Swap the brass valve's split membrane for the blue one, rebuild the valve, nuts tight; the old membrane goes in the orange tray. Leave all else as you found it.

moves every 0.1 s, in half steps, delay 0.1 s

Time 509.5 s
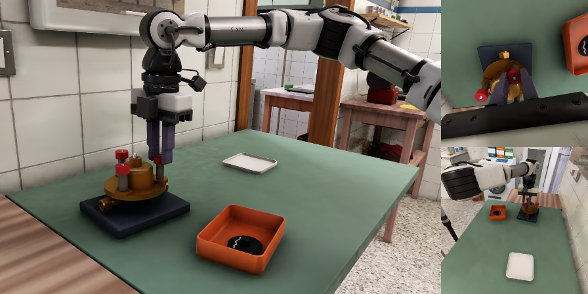C517 R476553402499600500577501436023e560490435

hold
R500500500498492500500
R500500500500454500500
R500500500500412500500
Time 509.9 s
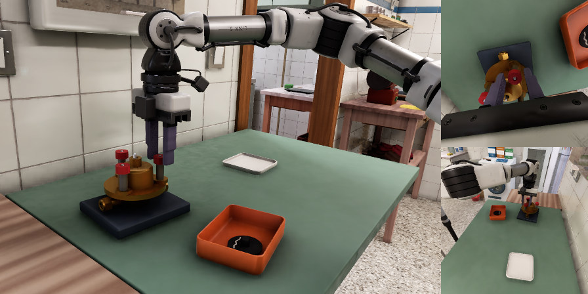C517 R476553402500600500578500437035e560491435

R500500500500386500500
R500500500500380500500
R500500500500380502500
R500500500500380502500
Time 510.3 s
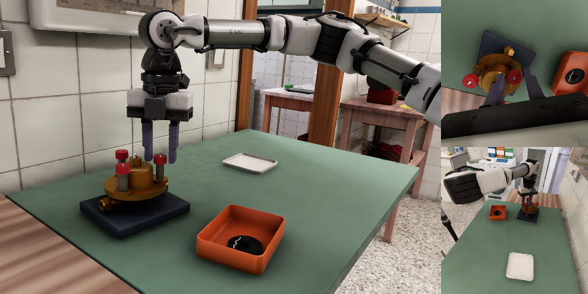C517 R476553402500600500600500509035e559496437

R500500500500380500500
R500500500500378500500
R500500498500378500500
R500500500500380502500
